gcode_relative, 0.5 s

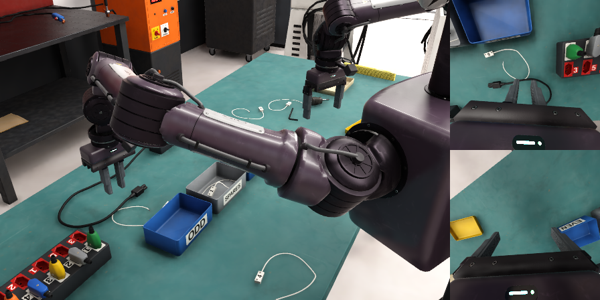R 483 -171 168, 0 0 -100, 0 100 0, 110. L 548 434 109, 0 0 -100, -21 98 0, 24. Base. Camera -266 650 685, 72 -47 -52, -55 -83 -1

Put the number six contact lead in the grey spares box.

T2 G91 G1 X3.5 Y12.4 Z-44.6 A0.2 B0.0 C7.6 S24.0
